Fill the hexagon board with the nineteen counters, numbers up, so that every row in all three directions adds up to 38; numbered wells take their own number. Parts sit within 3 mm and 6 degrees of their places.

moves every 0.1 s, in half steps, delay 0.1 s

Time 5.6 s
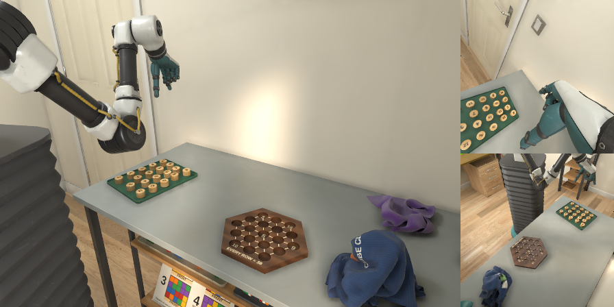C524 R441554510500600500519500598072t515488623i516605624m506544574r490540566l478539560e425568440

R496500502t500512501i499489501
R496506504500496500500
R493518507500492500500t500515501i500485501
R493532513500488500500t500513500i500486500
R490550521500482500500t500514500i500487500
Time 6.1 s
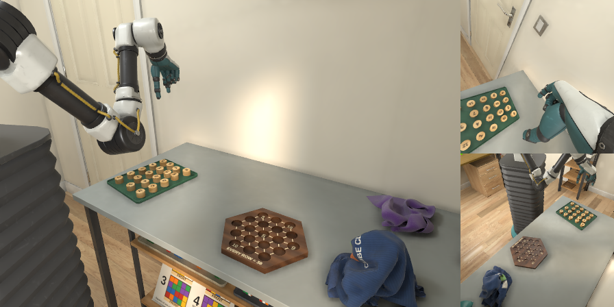C524 R440556511500600500515500599050t515502624i515591625m506544574r490540566l478539560e425569440

R489562527500478498500t500512500i500489500
R489570529500476498500t500509500i500492500m500500499l501500499
R489578533502474500500t500502500i500496500m501500500l501500500
R489578535502472500500t500498500i500499500
R489578533502472500500t500509499i501489499m500500499r500500499l500500499
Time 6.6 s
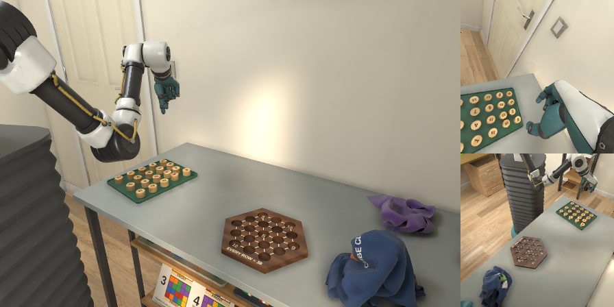C524 R438573518500600500496500600029t515516624i515577625m506544574r490541566l479539559e422573436

R489572531500474500500t500502500i500500501m499500500r500499500l499500500
R489564527500478500500t500507499i500494499m499500499r500500499l500500499
R490552523502482500500t500497500i500506500m500500501r500500501l500500501
R490542517502484500500i500504500
R493530511502488500500
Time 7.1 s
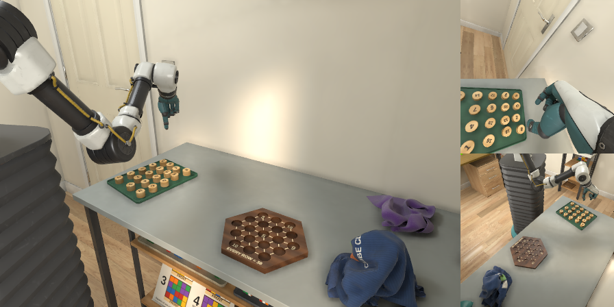C524 R436590526500600500477500597024t515520624i515573625m506543574r490540566l478539559e419574435

R495520508500492498500
R497510506500496498500
R498504504
R498500502502498500500
hold
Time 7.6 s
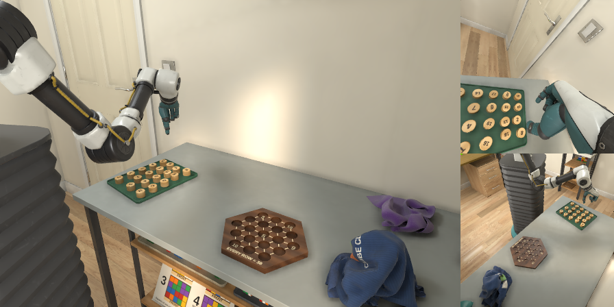C524 R436595527500600500472501596028t515517624i515577626m506543574r490540566l478539560e418574436

hold
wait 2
R496496498
R494494497
hold
R496494498
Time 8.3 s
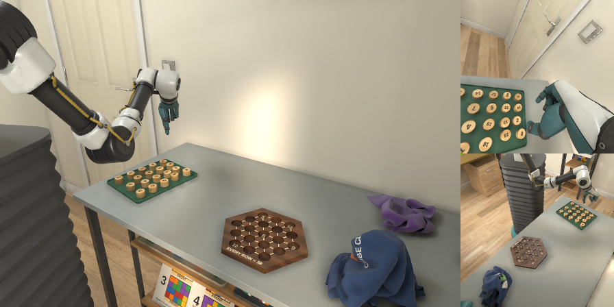C524 R436594527500600500471500596028t515517624i515577626m506543574r490540566l478539560e418574436

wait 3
R496502500500502500500
R494512499500504500500
R486532503500510500500
R479550506500514500500
R471576509500522500500
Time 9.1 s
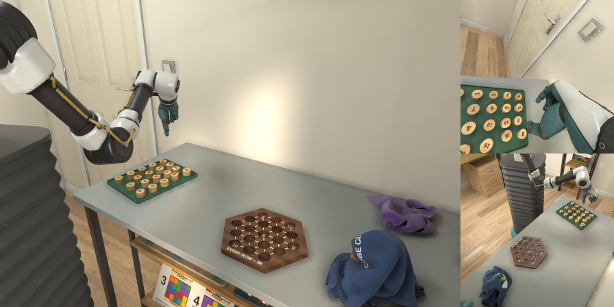C524 R435597528500600500474500597028t515517624i515577626m506543574r490540566l478539560e416575436

R467594511500528500500
R463602511500530500500
R465596511500528498500
R471582509500524498500
R475566508500520498500
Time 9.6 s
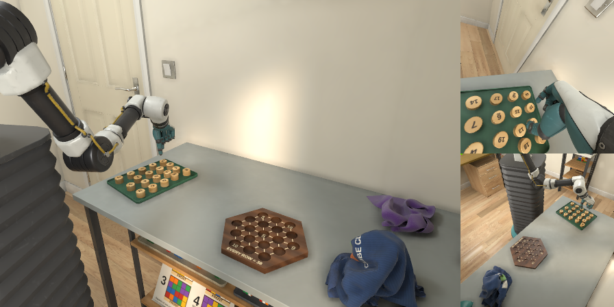C524 R428619531499600500495500600028t515517624i515577626m506544574r490540566l478539560e403580433

R481548506502516498500
R486534505502512498500
R490520501
R494512499500504500500
R496504500
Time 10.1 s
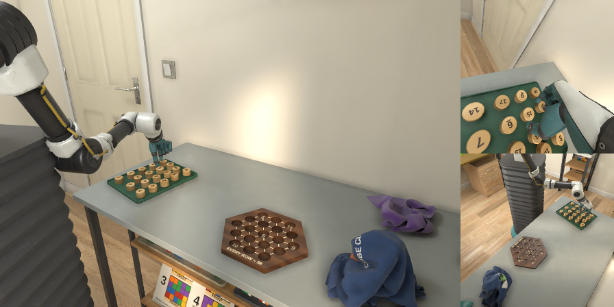C524 R424631532500600500507500600028t515517624i515577626m506544574r490540566l478539560e396580434

R498500500
hold
hold
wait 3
R498510498t500505501i500495500
R500522498
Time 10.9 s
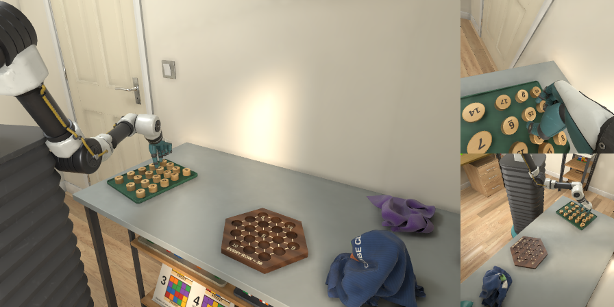C524 R424632532500600500508500600028t515517624i515577626m506544574r490540566l478539560e396580434

R500526496t500505500i500495500
R498518498t500505500i500495500
R498512498t500505500i500495500
Ri500495500
R498500500500502500500t500500499
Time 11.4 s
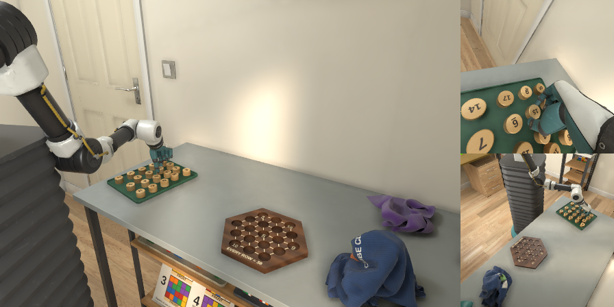C524 R424638532500600500508500600017t515525625i515569626m506543574r490540566l478539560e396580434

R498498500500504500500t500505499i500495499m500500499r500500499l501500499
Rt501510497i501491497m500500497r500500497l501500497
Rt501514497i501487497
Rm500500497r500500497
Rm500500497r500500497l501500497
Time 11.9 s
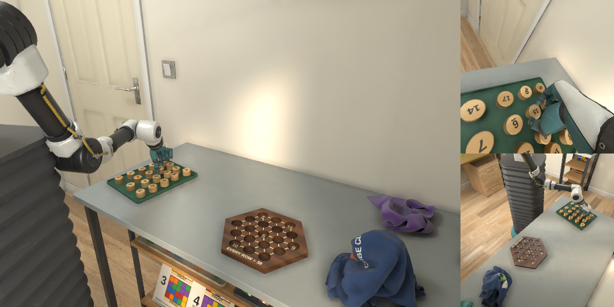C524 R424638532499600500510500600015t515526624i515568625m506544572r490540564l479539557e396580434

Ri502488497m500500497
R498490498m500500497r500500497
R498480498m500500497r500500497l500500498
R498468496500502498500
R503458490500504498500m500500497r500501497l500500498
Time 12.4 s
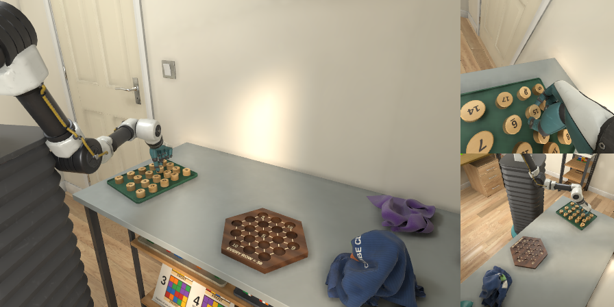C524 R424635532500600500510500600015t515526624i515567626m506544567r490540559l479539554e396580434

R512454479500510500500
R526458462500520500500
R542470442500532500500m500501498r500501499l500501499
R555482421500542500500
R567488404500550500500
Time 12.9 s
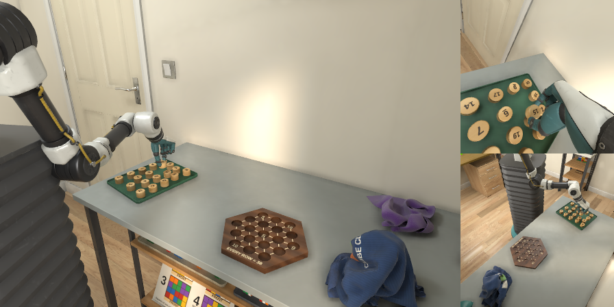C524 R430628524500600500525500597015t515526624i515567626m507544564r490541557l479540552e397583427

R576492394500556500500r499501499l500501499
R578496391500558500500
R578498391498560500500
R578498391498560500500
R580498391498560500500
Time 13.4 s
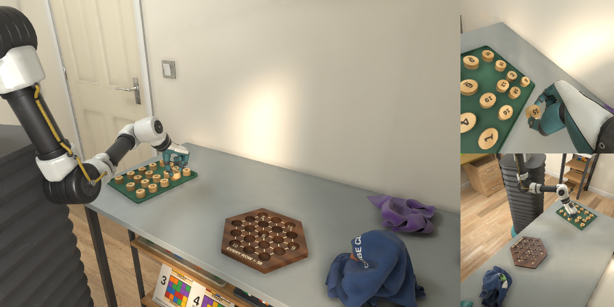C524 R449627498499600500567500575015t515526624i515567626m506545563r490542556l478541551e404587407

R580498391498560498500
R580498391498560498500
R578498391500560500500
R580498391500560500500
R580498391498560500500
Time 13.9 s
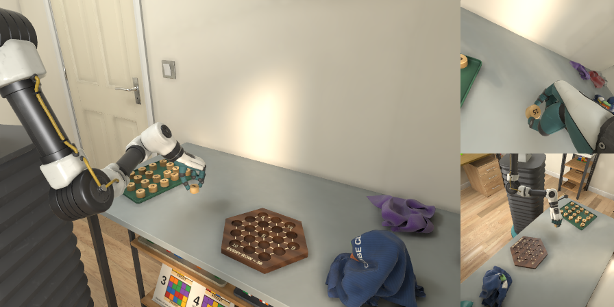C524 R470627469500600501596500529015t515526624i515567626m506545563r490542556l478541551e423580384

R580496391498560500500
R578496393498560500500
R578496393498560500500
R578498393498560500500
R580498391498560500500
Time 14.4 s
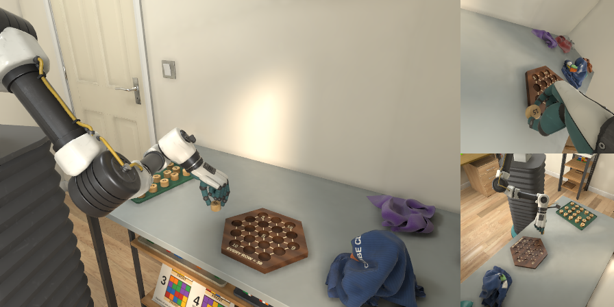C524 R488627445500600500599500484015t515526624i515567626m506545563r490542556l478541551e440568373

R580496393500560500500
R580496393500560500500
R576496398498558500500
R569498406498554500500
R557498421498546500500
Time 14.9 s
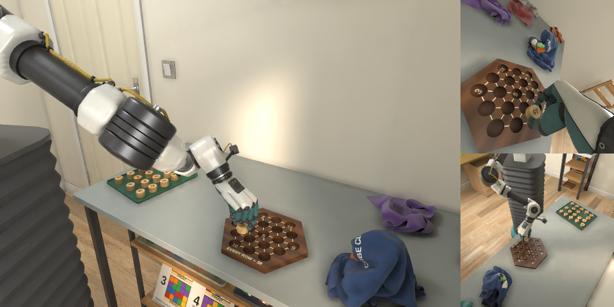C524 R508627419500600500580500439015t515526624i515567626m506545563r490542556l478541551e459542368

R546498434500536500500
R535496449500528500500
R525494464498520498500
R516496475498514500500
R509498485498508500500
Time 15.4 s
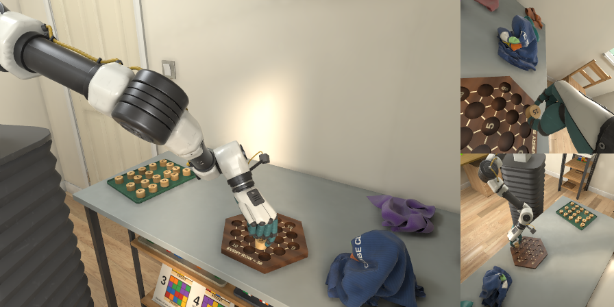C524 R518628406500600500561500421015t515526624i515567626m506545563r490542556l478541551e465532371

R505502490500504500500
R502506496
R498510498500502500500
R498512500
R498510500
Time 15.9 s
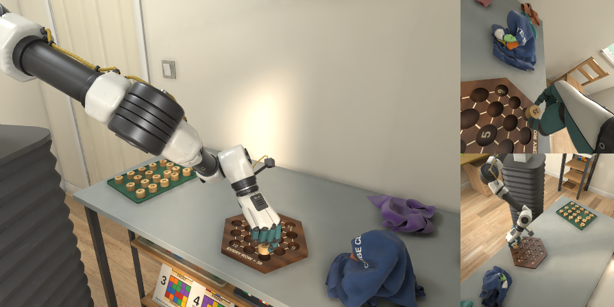C524 R519630404500600500558500419015t515526624i515567626m506545563r490542556l478541551e463536370

R498506502
hold
hold
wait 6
R498494504
hold
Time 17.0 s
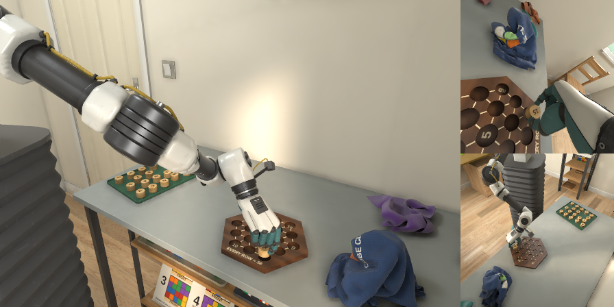C524 R519632404500600500558500419015t515526624i515567626m506545563r490542556l478541551e460541370

hold
hold
R498500500
R500502498
R500506500
R500506500
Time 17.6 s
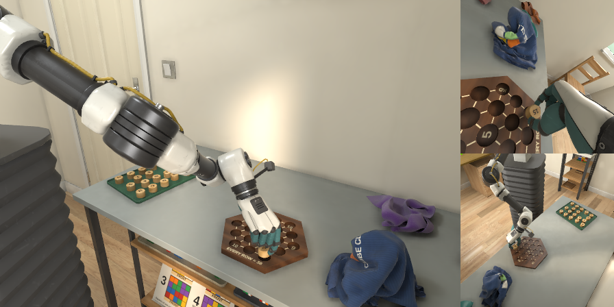C524 R519633404500600500558500419015t515526624i515567626m506545563r490542556l478541551e460542370

R496508500
R498506502
R498506502
R498506502
R498504502
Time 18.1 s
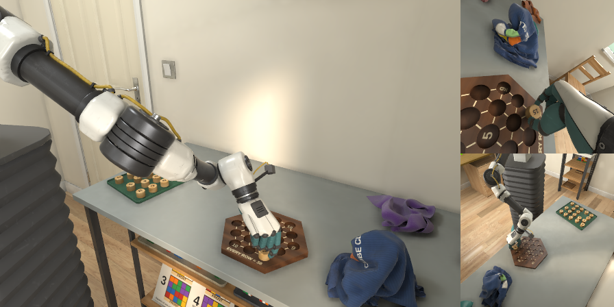C524 R519635404500600500558500419015t515526624i515567626m506545563r490542556l478541551e458546371

hold
R498500500
hold
hold
hold
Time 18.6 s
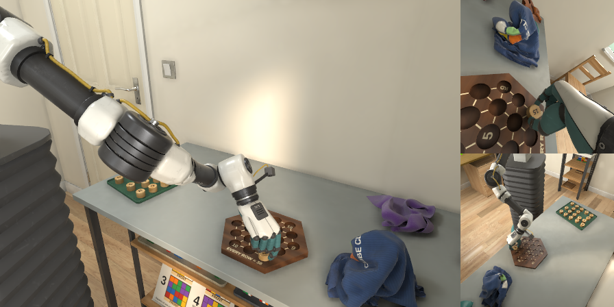C524 R519636404500600500558500419015t515526624i515567626m506545563r490542556l478541551e457548371

R498494502500498500500t500510498i501491497r500501500
Rt500503499i500497499
R498494502500498500500t500499500i500501500r500499500
R498492500t500497500i500503500r500499500
R498484500t500495500i500505500
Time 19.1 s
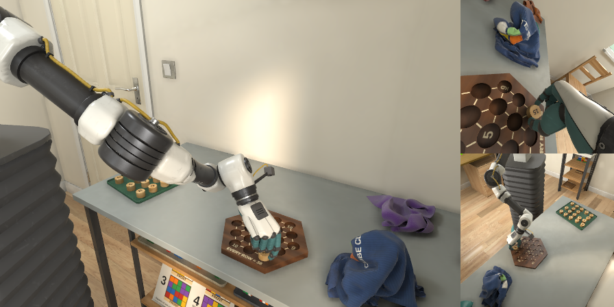C524 R519636404500600500559501419017t515524624i515569625m506545563r490542556l478541551e457548371

R498478500t500491500i500509500m500499505r500500503l500500503
R498470502t500493500i500507500m500498507r500499504l500499503
R498468502t500496500i500504500m500498508r500499508l501498506
R495468508500496498500m500500506l500499504
R489474513500492500500m500501504l500500503
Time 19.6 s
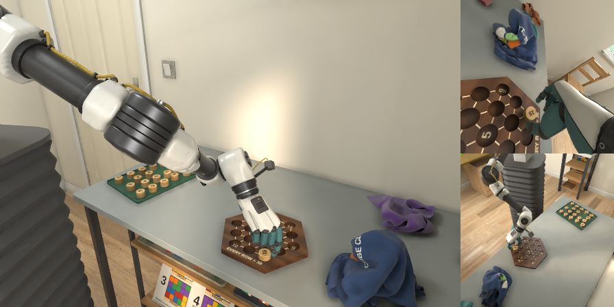C524 R520631404500600500559500420029t515516624i515577625m506542571r490540562l478539556e461540370

R475480530500484500500r500500502l500500502
R462486547498476500500r500500502
R446490567500464500500m500500501
R434494584500454500500l501500501
R423496599500446500500l501500501
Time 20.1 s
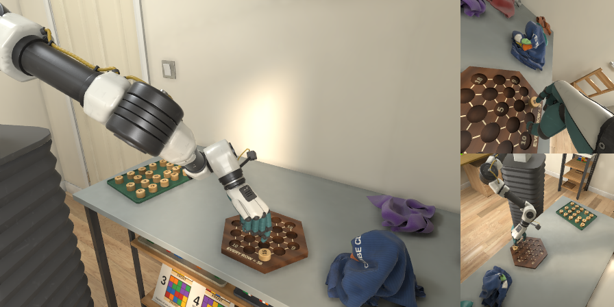C524 R511628415500600500574500433029t515516624i515577625m506544574r490540566l478539558e463536369

R418498607500444500500
R416498609500442500500
R416498611500440500500
R416498611500440500500
R416498611502442500500
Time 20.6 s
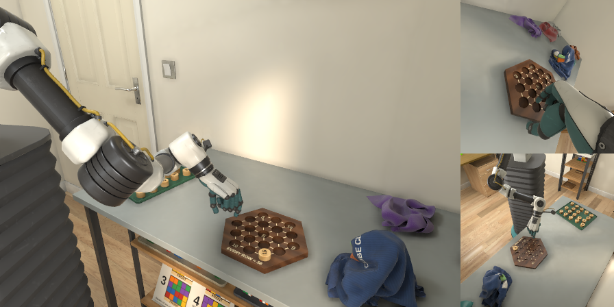C524 R492628440500600499597500475029t515516624i515577625m506544574r490540566l479539559e447559369

R416500609502442500500
R416500609500440500500
R416498609500440500500
R418498609502440500500
R416498609502440500500
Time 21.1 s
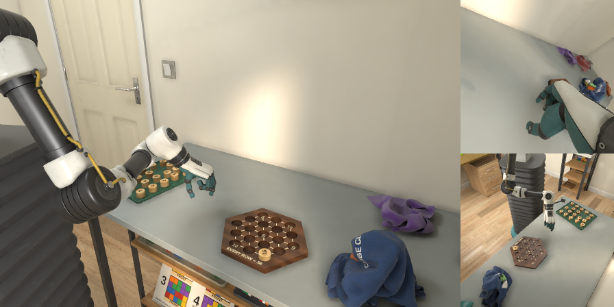C524 R470628469500600500596500529029t515516624i515577625m506544574r490540566l479539559e422581384

R418498607500442500500
R416498609500442500500
R416498609500440500500
R416498609502440500500
R418498607502440500500
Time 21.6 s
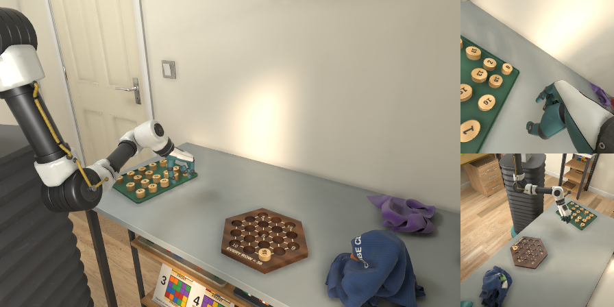C524 R452628492500600499574501567029t515516624i515577625m506544574r490540566l479539559e408586399

R418498607502442500500
R416500607500442500500
R416502607500442500500
R416506605500440502500
R423510597502444502500
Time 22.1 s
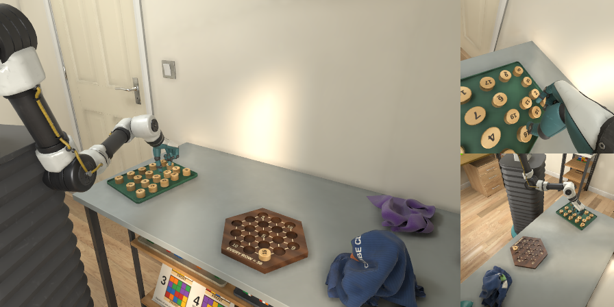C524 R432629519501600499534500594029t515516624i515577625m506544574r490540566l479539559e397585419

R432512586502452500500
R443512571502460500500
R455510556500468500500
R468508539500476500500
R475506528500484500500
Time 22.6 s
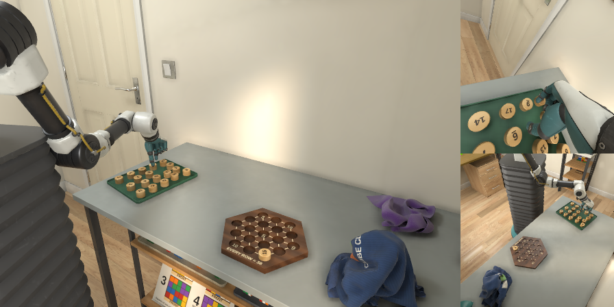C524 R417632538500600500497500600029t515516624i515577625m506544574r490540566l479539559e394577439

R482504516502490500500
R489500511502494502500
R493498505500496500500
R498496502500498500500
hold
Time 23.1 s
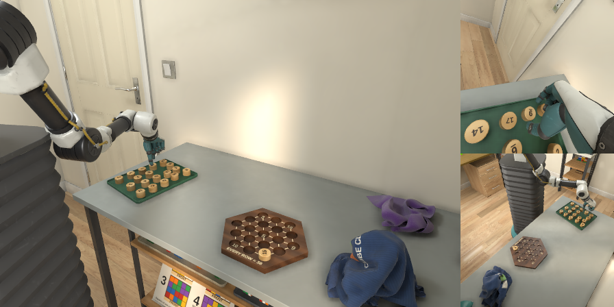C524 R415633541500600500491500600029t515516624i515577625m506544574r490540566l479539559e394575443

R498498498
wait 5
R498498496
hold
hold
hold
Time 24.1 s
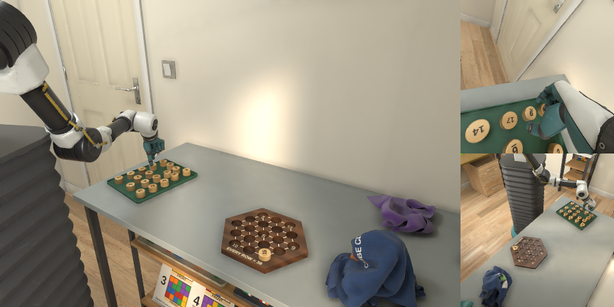C524 R415633541500600500491500600029t515516624i515577625m506544574r490540566l479539559e394576442

R496506498t500505500i500495500
R496516498
R496520498t500505500i500495500
R498516500t500504500i500495500
R498510498t500504500i500495500
